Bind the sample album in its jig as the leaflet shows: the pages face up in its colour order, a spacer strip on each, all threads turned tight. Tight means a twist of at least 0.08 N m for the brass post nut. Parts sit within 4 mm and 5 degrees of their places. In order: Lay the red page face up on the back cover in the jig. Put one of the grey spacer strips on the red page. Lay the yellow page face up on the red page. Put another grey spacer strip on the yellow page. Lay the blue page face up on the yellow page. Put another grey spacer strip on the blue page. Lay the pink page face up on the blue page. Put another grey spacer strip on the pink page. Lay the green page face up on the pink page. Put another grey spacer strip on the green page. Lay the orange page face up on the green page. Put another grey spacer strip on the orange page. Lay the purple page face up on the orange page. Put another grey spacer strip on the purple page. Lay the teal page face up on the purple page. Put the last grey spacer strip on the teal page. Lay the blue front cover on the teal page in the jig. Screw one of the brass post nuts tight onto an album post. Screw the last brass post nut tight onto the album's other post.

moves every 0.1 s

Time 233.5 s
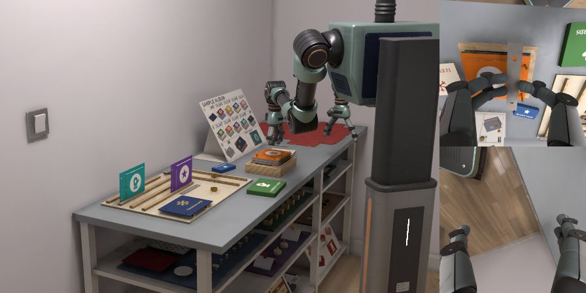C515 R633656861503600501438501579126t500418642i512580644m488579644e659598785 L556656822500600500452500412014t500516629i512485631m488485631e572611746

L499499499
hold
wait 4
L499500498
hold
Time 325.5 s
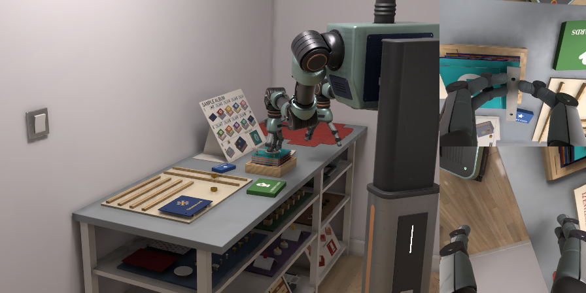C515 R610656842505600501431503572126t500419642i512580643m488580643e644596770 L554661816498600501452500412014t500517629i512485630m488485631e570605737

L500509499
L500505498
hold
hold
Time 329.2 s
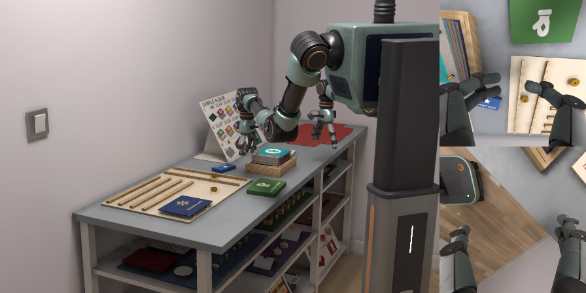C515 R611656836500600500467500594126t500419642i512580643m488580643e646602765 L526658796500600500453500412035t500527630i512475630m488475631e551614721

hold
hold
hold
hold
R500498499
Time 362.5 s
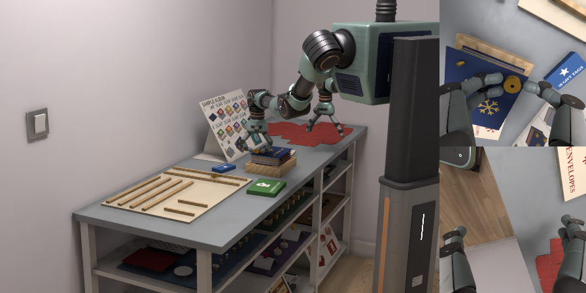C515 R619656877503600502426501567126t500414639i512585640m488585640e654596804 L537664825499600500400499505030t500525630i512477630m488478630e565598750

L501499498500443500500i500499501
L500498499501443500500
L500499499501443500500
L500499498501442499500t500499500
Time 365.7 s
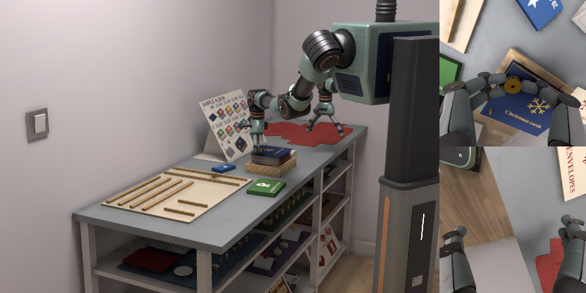C515 R619656877503600502426501567126t500414639i512585640m488585640e654596804 L538664824500600500502500600021t500521630i512483631m488484630e565599749

L500499498500546500500i500505500m500505500
L500498499500555500500i500500501m500505500
L500498499500557500500t500499500i500499500m500501500
L500499499500558500500t500496499i500502499m500501499
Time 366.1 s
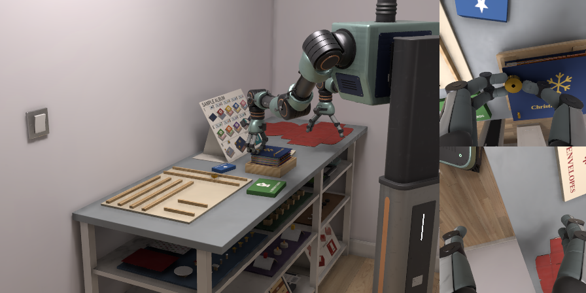C515 R619656876503600502426501567126t500414639i512585640m488585640e654596804 L538664824500600500572500570019t500522629i512484631m488487631e565599749

L500499500500557500500t500494498i500504498m500503498
L500499500500557500500t500493497i500506497m500504497
L500498499500556500500m500505497
L500498499500557500500t500493498i500506498m500506498
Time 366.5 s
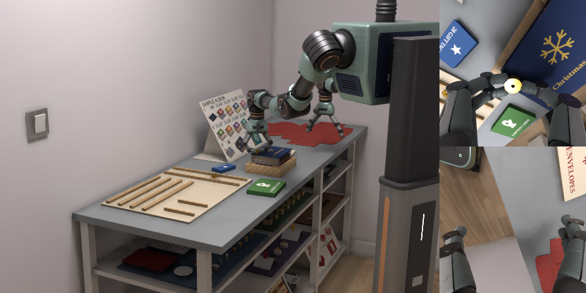C515 R618656877503600502426501567126t500414639i512585640m488585640e654596804 L537664824500600500600500496016t500520629i512485630m488487630e565598749

L501498499500558500500m500506498
L501498499500557500500
L501499499500558500500
L501499499500557500500
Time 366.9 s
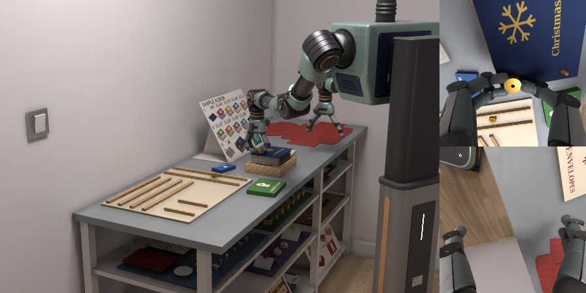C515 R618656877503600502426501567126t500414639i512585640m488585640e654596804 L537664824500600500565500424016t500519629i512486631m488487631e565598749

L501499499500558500500
L501499498500557500500
L501499498500557500500
L502499498500557500500
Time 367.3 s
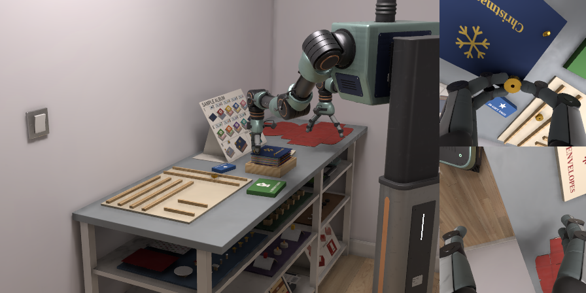C515 R619656877503600502426501567126t500414639i512585640m488585640e654596804 L537664825500600500489500401016t500519629i512485631m488487631e565598749

L501499498500558501500
L501499498500557501500
L501499498500556500500
L501499498499558500500
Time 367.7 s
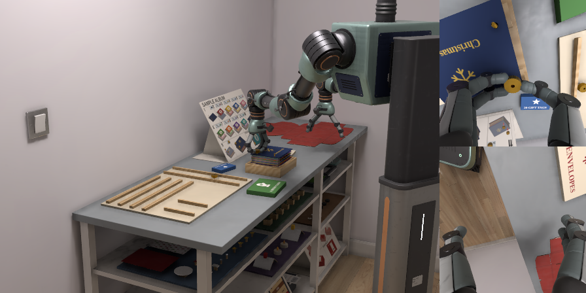C515 R619656877503600502426501567126t500414639i512585640m488585640e654596804 L538664825500600500420500440016t500519629i512486631m488487631e565599749

L501499498499558500500
L500499498500558501500
L500499498500557500500
L500499498500557500500
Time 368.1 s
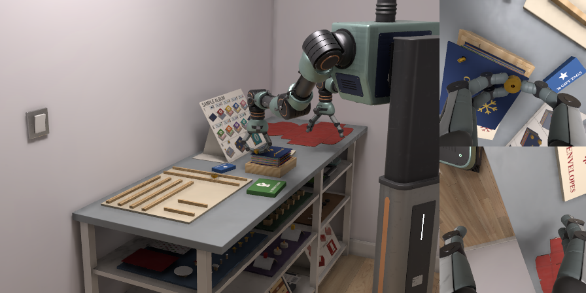C515 R619656877503600502426501567126t500414639i512585640m488585640e654596804 L538665825500600500400500508016t500519629i512486631m488487631e565598750

L500499498500557500500
L500499498500557500500
L499499498500553500500
L499499498500535500500
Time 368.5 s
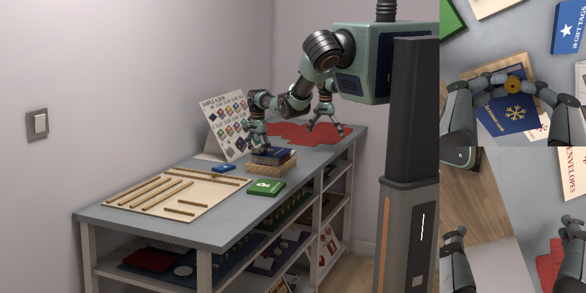C515 R619656877503600502426501567126t500414639i512585640m488585640e654596804 L538665825500600500437500577016t500519629i512486631m488487631e565598750

L499499498501513500500
hold
hold
L499499498500497501500t500495498i500504498m500504498
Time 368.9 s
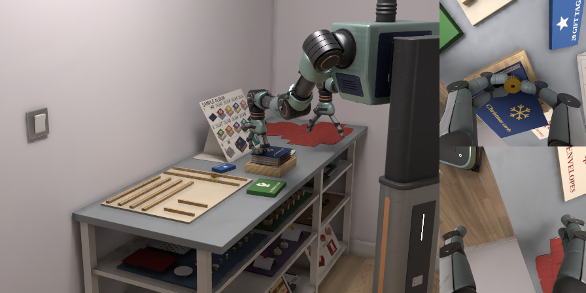C515 R619656877503600502426501567126t500414639i512585640m488585640e654596804 L538665824500600500446500584016t500519629i512486631m488487631e565598749

L499499498500494501500t500498499i500502499m500502499
L499499498500491500500t500501500i500499500m500499500
L499499498500486499500t500502500i500498500m500498500
L500499499500470500500t500503500i500496500m500497500
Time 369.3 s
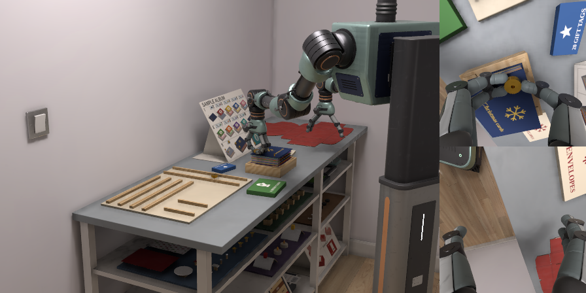C515 R619656877503600502426501567126t500414639i512585640m488585640e654596804 L538665824500600500432500574019t500521630i512484631m488485631e565598749

L500499499500454500500t500504500i500495500m500496500
L501498499501445500500t500504500i500493500m500491500
L500498498501443500500t500502500m500493500
L501499498500443500500
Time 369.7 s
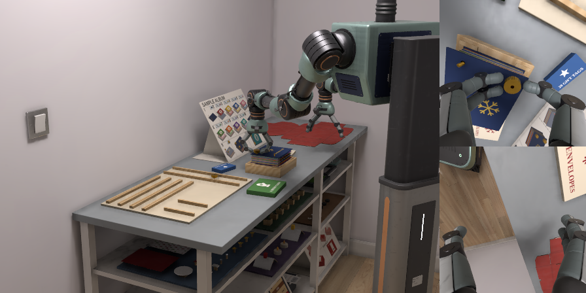C515 R618656877503600502426501567126t500414639i512585640m488585640e654596804 L538665824499600500401499515029t500525630i512478631m488478631e565599749

L500499499500443500500m500499500
L500498499501444500500
L501499499501443500500
L501499498500443500500
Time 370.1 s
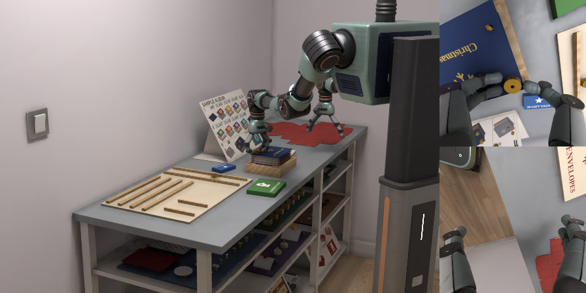C515 R619656877503600502426501567126t500414639i512585640m488585640e654596804 L538665824499600500422499438031t500525630i512477631m488477631e565599749

L500498499500443500500
L500499498501443500500
L500499498501442500500
L501499498501443500500
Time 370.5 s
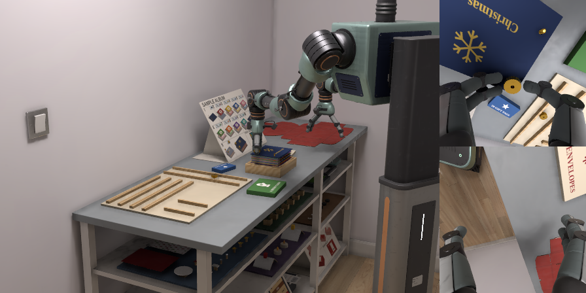C515 R619656877503600502426501567126t500414639i512585640m488585640e654596804 L538665824499600500502500400031t500525630i512477631m488477631e565599749

L500498499501443500500
L501499499500442499500
L500499499500443499500
L500499498500444500500
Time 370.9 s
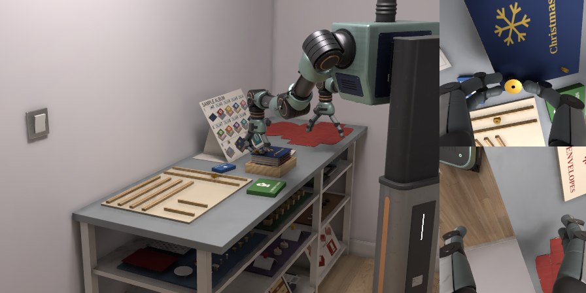C515 R619656877503600502426501567126t500414639i512585640m488585640e654596804 L538665825500600500574500433031t500525630i512477631m488477631e565598750

L500499498501443500500
L501499498501442500500
L501499498500443500500
L500498499500443500500
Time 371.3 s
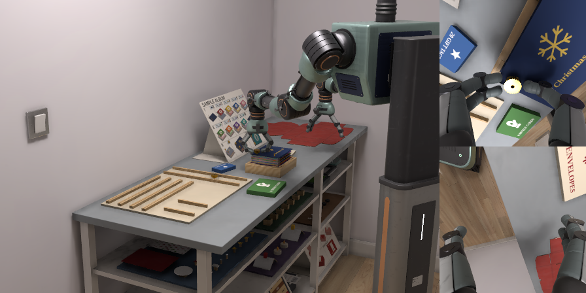C515 R619656877503600502426501567126t500414639i512585640m488585640e654596804 L538665824500600500600500499031t500525630i512477631m488477631e565599749

L500498499500443500500
L500499499500444500500
L500499498500443500500
L500499498501443500500
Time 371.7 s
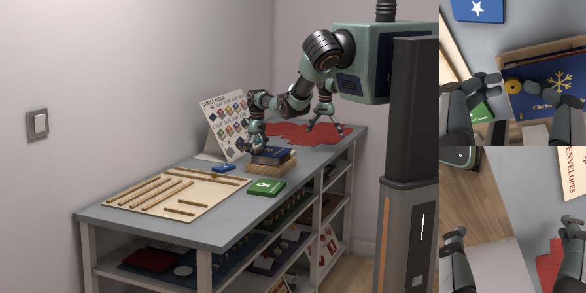C515 R619656877503600502426501567126t500414639i512585640m488585640e654596804 L537664824500600500562500579031t500525630i512477631m488477631e565598750

L501499498501443500500
L501499499500443500500
L501498499500447500500
L500498499500466500500
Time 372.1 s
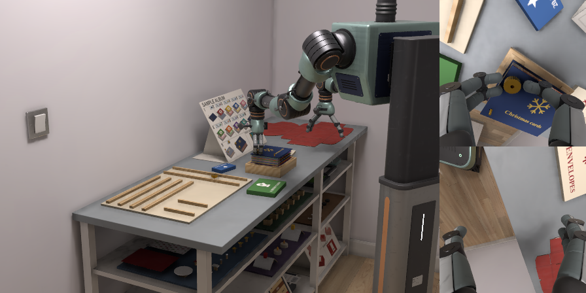C515 R619656877503600502426501567126t500414639i512585640m488585640e654596804 L538664824500600500497500600031t500525630i512477631m488477631e565598749

hold
hold
hold
L501499498500503500500t500495500i500505500m500505500
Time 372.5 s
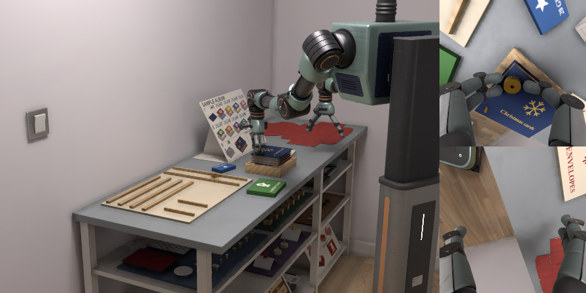C515 R619656877503600502426501567126t500414639i512585640m488585640e654596804 L538664824500600500485500599030t500524630i512477631m488477631e565598749

L501499498500506500500t500494500
L501499498500509500500i500506500m500506500
L500499499500513500500t500497500i500506500m500506500
L500499498500529500500t500503500i500506500m500506500
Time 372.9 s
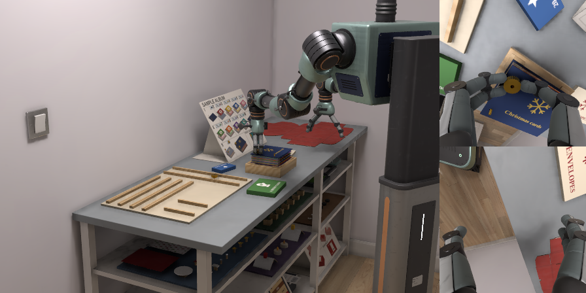C515 R619656877503600502426501567126t500414639i512585640m488585640e654596804 L538665824500600500497500600019t500520630i512483631m488483631e565598750

L500499498500546500500i500503500m500506500
L500499498500556500500t500500499i500501499m500501499
L500499499500557500500t500495498i500502498m500502498
L500499500500557500500t500493497i500504497m500503497
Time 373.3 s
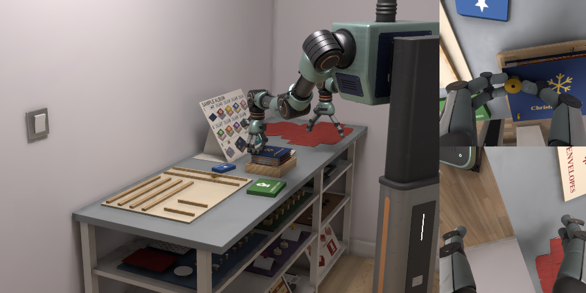C515 R619656876503600502426501567126t500414639i512585640m488585640e654596804 L538665824500600500571501570017t500520629i512485631m488486631e565598749

L500498500500558500500t500494497i500505497m500504497
L500498499501557500500t500493498i500506498m500506498
L500498499501557500500
L501498499500558500500
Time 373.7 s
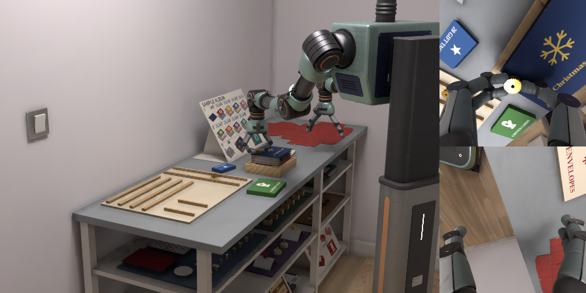C515 R619656877503600502426501567126t500414639i512585640m488585640e654596804 L538665824500600500600500496015t500519629i512486631m488487631e565599749

L501498499500558500500t500494497i500506497
L501498499500558500500m500505497
L501499498500557500500
L501499498500557501500
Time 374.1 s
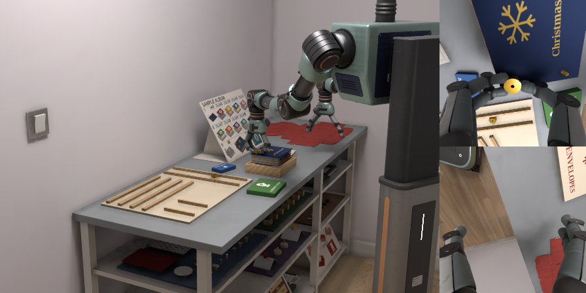C515 R618656877503600502426501567126t500414639i512585640m488585640e654596804 L538665824500600500565500424015t500519629i512486631m488487631e565599749

L501498498500557501500
L501498498499557500500
L501498499499558500500
L501498499500558500500
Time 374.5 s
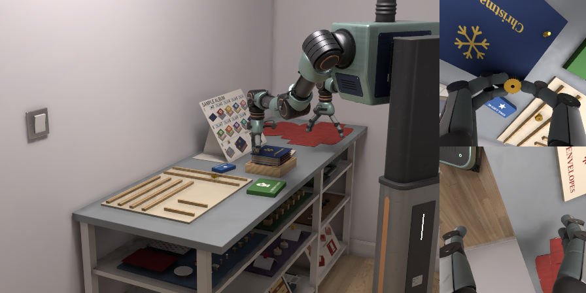C515 R618656877503600502426501567126t500414639i512585640m488585640e654596804 L538665824500600500489500401015t500519629i512486631m488487631e565598749

L501498499500558500500
L501498498500557500500
L501498498500557500500
L501499498500557500500
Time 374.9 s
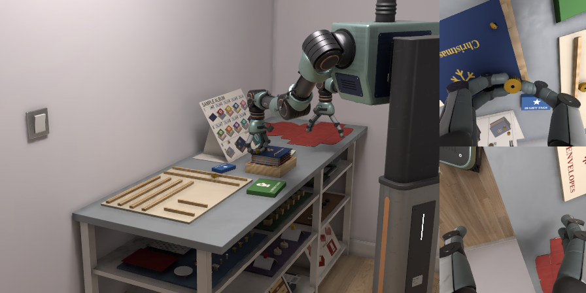C515 R619656877503600502426501567126t500414639i512585640m488585640e654596804 L538665824500600500426500433015t500519629i512486631m488487631e565599749

L500499498500556501500
L500498498500558501500
L500498498500558500500
L500498498500557500500
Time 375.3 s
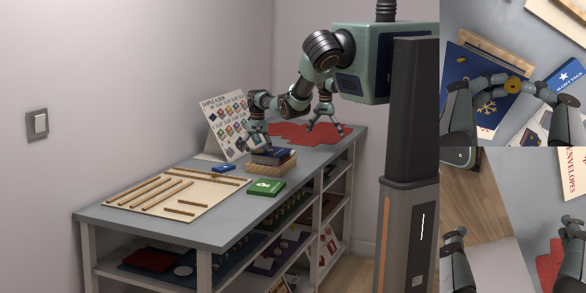C515 R619656877503600502426501567126t500414639i512585640m488585640e654596804 L538665825500600500402500518015t500519629i512486631m488487630e565598749

L500498498500558500500
L500498498500557501500
L500498498500553501500
L500498498500535500500
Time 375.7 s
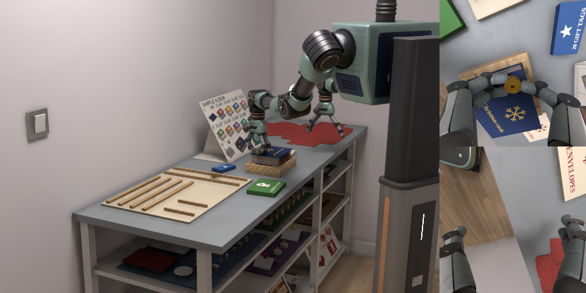C515 R619656877503600502426501567126t500414639i512585640m488585640e654596804 L538665824499600500436500577015t500519629i512486631m488487630e566599749

L500498498500514500500
Lt500495497i500505498m500504498
hold
Lt500497499i500503499m500503499
L500498498500497500500t500499500i500501500m500501500
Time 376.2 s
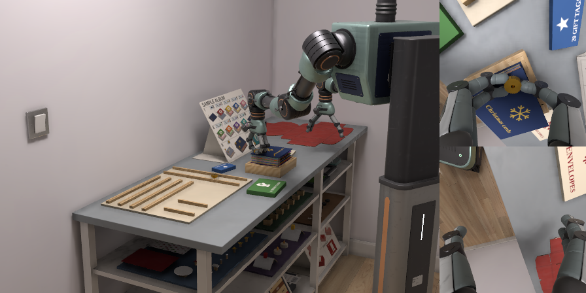C515 R619656877503600502426501567126t500414639i512585640m488585640e654596804 L538665824499600500446500584016t500519629i512486631m488487631e565599749

L500498498500494500500t500501500i500499500m500499500
L500499498500492500500t500502500i500498500m500498500
L500499499501487500500t500503499i500497499m500497499
L500499499501471500500t500504499i500495499m500496499
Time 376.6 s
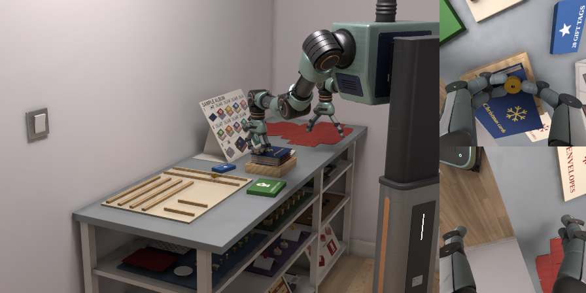C515 R619656877503600502426501567126t500414639i512585640m488585640e654596804 L538665824499600500436499577020t500522630i512484631m488484631e565598749

L500499498500454500500i500492500m500491500
L500499498500446499500t500502500i500494500m500493500
L500499499501443500500i500497500m500496500
L501499499501443500500t500500501
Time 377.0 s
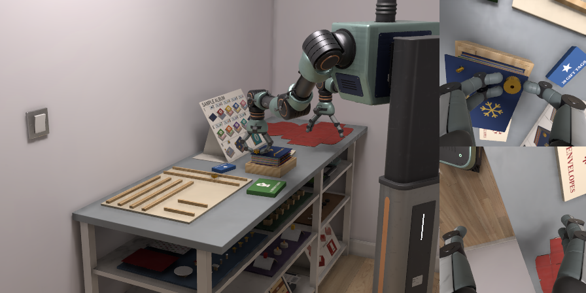C515 R619656877503600502426501567126t500414639i512585640m488585640e654596804 L538665824500600500403500525030t500525629i512477631m488477631e565598749

L501498498500443500500
L501498498500444499500
L500499499500444500500
L500499499501442500500
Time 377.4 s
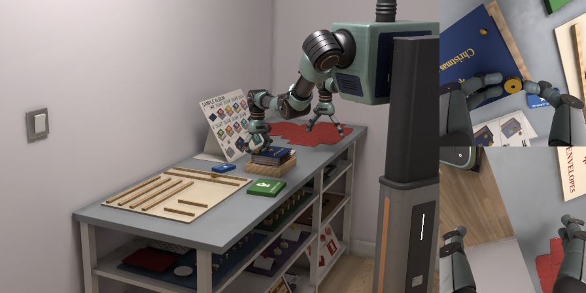C515 R619656877503600502426501567126t500414639i512585640m488585640e654596804 L538665824500600500421499438030t500525630i512477631m488477631e565598749

L500499499501442500500
L501499498500443500500
L500498498500443500500
L501498498501443500500
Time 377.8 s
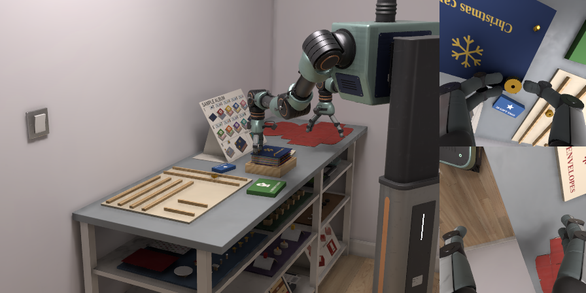C515 R619656877503600502426501567126t500414639i512585640m488585640e654596804 L538665824499600500491500400030t500525630i512477631m488477631e565598750

L500499498501443500500
L500499498500444500500
L500499499500443500500
L501499499501442500500
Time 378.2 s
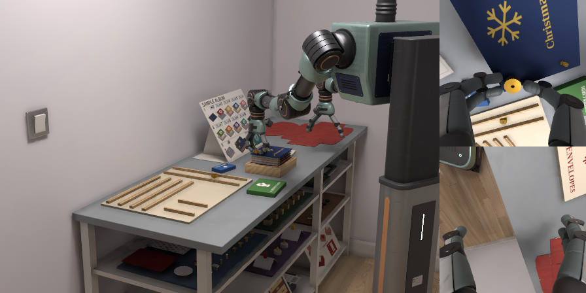C515 R619656877503600502426501567126t500414639i512585640m488585640e654596804 L538665824499600500558500419030t500525630i512477631m488477631e565598750

L501499499501442500500
L500499498501443500500
L500498498501443500500
L500499498500443500500
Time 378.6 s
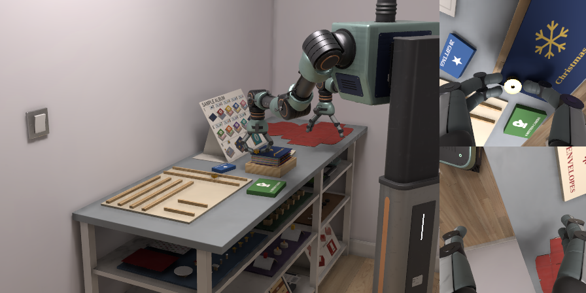C515 R619656877503600502426501567126t500414639i512585640m488585640e654596804 L538665824499600500600501498030t500525630i512477631m488477631e565599749

L500499499500443500500
L500499499501443500500
L501499498501443500500
L501499498500443500500
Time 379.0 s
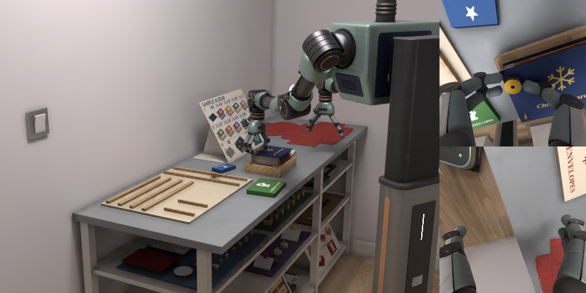C515 R619656877503600502426501567126t500414639i512585640m488585640e654596804 L538665824499600500569500572030t500525630i512477631m488477631e565599749

L500498499500443500500
L500498499501442500500
L500499498501446500500
L501499498500466500500
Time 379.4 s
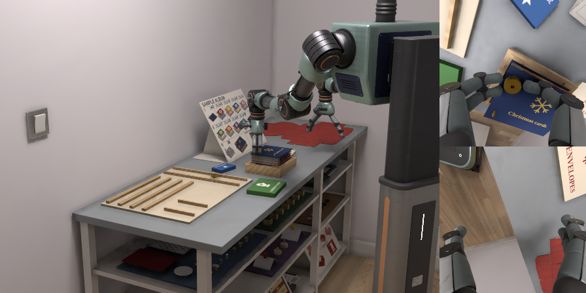C515 R619656877503600502426501567126t500414639i512585640m488585640e654596804 L538665824499600500497500600030t500525630i512477631m488477631e565599749

L500498499500486500500
hold
hold
L501499498500503500500t500495500i500504500m500504500
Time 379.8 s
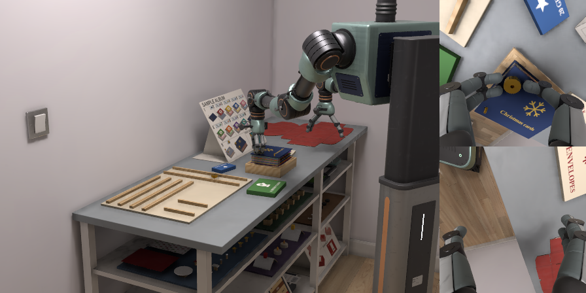C515 R619656877503600502426501567126t500414639i512585640m488585640e654596804 L538665824499600500484500599030t500525630i512477631m488477631e565598749

L501499498500506500500t500494500i500505500m500505500
L501499499500509500500i500505500m500505500
L500499499500514500500t500497500i500505500m500505500
L500499498500529500500t500503499i500505500m500505500
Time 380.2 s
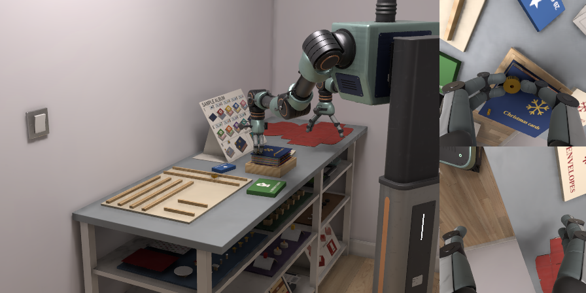C515 R619656877503600502426501567126t500414639i512585640m488585640e654596804 L538665825499600500494500600021t500519630i512482631m488482631e565598750

L500499498500546500500i500501500m500505500
L500499498500555500500t500500499m500500499
L500499499500557500500t500495499i500502499m500501499
L500499499500557500500t500493498i500505498m500503498
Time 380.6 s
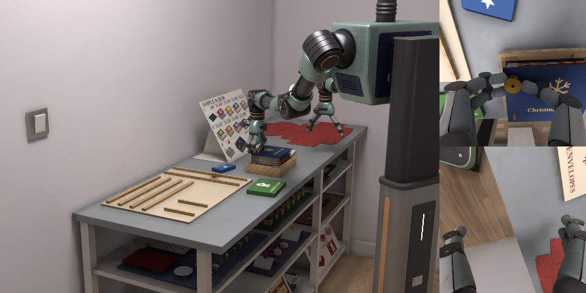C515 R619656876503600502426501567126t500414639i512585640m488585640e654596804 L538665824499600500564500577019t500520629i512483631m488485630e565598749

L500499499500558500500t500493497i500505497m500504498
L500499498500557500500t500494497i500506497m500505498
L500498498500557500500m500505498
L500498498500558500500
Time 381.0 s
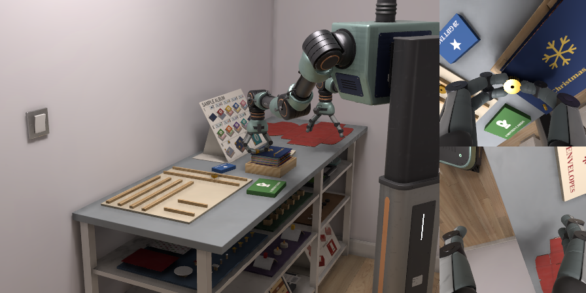C515 R619656877503600502426501567126t500414639i512585640m488585640e654596804 L538665824500600500599500516015t500518629i512485630m488486630e565598749

L500498499500557500500
L501498499500556500500i500505498
L501498499500557500500
L501498499500558500500
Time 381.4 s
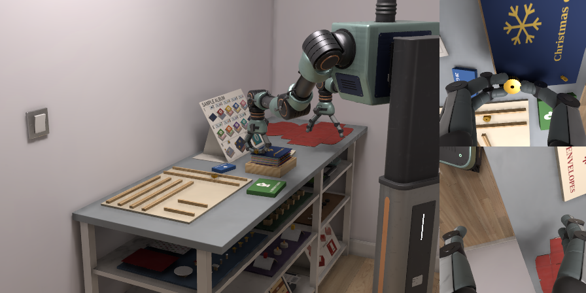C515 R619656877503600502426501567126t500414639i512585640m488585640e654596804 L538665824500600500572500431015t500518629i512485630m488486630e565598749

L501498499500557500500
L501498499500557500500
L501498499500557500500
L501498498500557500500
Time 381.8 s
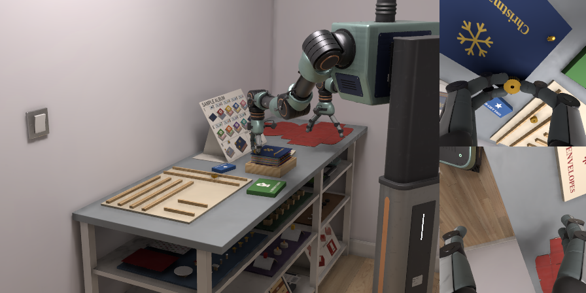C515 R618656877503600502426501567126t500414639i512585640m488585640e654596804 L538665824500600500499500400015t500518629i512486630m488486630e565598749

L501499498500557501500
L501499498500557501500
L501498499500558500500
L501498499499558500500
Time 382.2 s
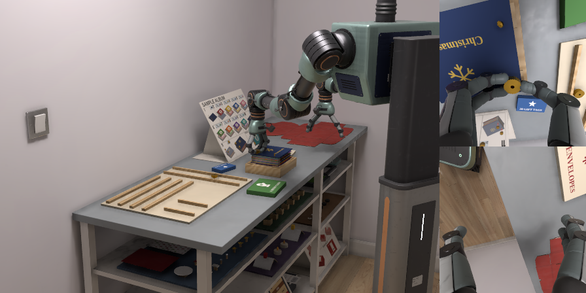C515 R619656877503600502426501567126t500414639i512585640m488585640e654596804 L538665824500600500426500432015t500518629i512486630m488486630e565599749

L500498499500558500500
L500498499500557500500
L501499498500556500500
L501498498500558501500
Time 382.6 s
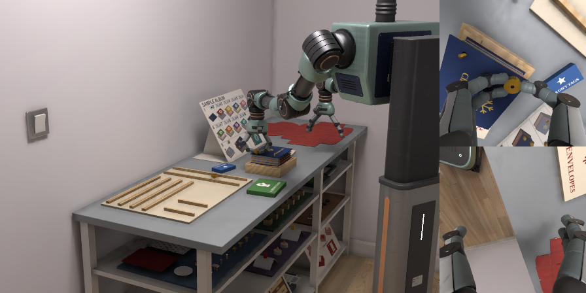C515 R619656877503600502426501567126t500414639i512585640m488585640e654596804 L538665825500600500400500508015t500518629i512486630m488486630e565598749

L501498498500558501500
L500499498500556500500
L500499498500553500500
L500498498500534500500
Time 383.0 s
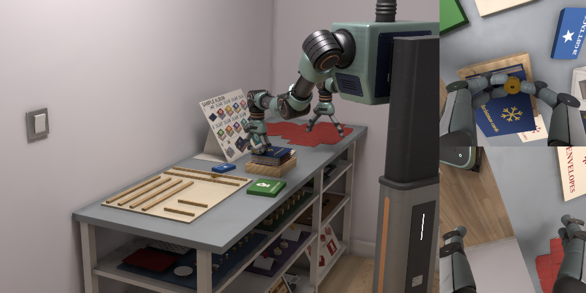C515 R619656877503600502426501567126t500414639i512585640m488585640e654596804 L538665825500600500436500577015t500518629i512486630m488486630e565598749

hold
Li500503499m500503499
Lt500496498
hold
Li500503499
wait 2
L500498497
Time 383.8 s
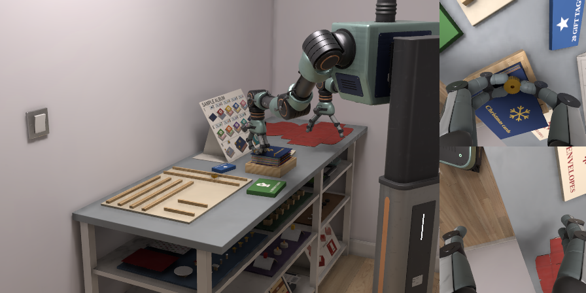C515 R619656877503600502426501567126t500414639i512585640m488585640e654596804 L538665824500600500446500584016t500518629i512485630m488486630e565598749

hold
hold
L500498498500498500500t500496498i500502499m500502499
L500498498500495500500t500499500i500501500m500501500
